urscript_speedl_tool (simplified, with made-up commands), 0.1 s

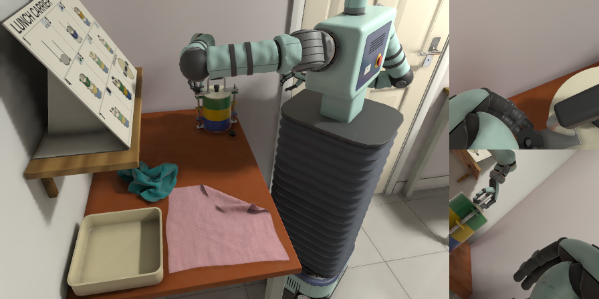R 284 633 1355, -72 70 5, -69 -72 6, 22, tips 13 22 105, 18 56 106, 4 56 105. L -101 564 1179, 14 97 -17, 63 -22 -74, 21, tips 14 -23 104, 18 -56 105, 3 -57 105. Base. Camera 753, 1 59 80, 100 -1 0

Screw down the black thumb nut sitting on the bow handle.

right: speedl(in_tool([0.000, 0.000, 0.000, 0.00, 0.00, 0.00]), a=5)
right: rq_move(187)
right: set_thumb([0.000, 0.000, 0.000])
right: set_index([0.000, 0.000, 0.000])
right: set_middle([0.000, 0.000, 0.000])
left: speedl(in_tool([0.000, 0.000, 0.000, -0.02, -0.38, 1.50]), a=5)
left: rq_move(236)
left: set_thumb([0.000, 0.000, 0.000])
left: set_index([0.000, 0.000, 0.000])
left: set_middle([0.000, 0.000, 0.000])
set_base([0.000, 0.000, 0.00])
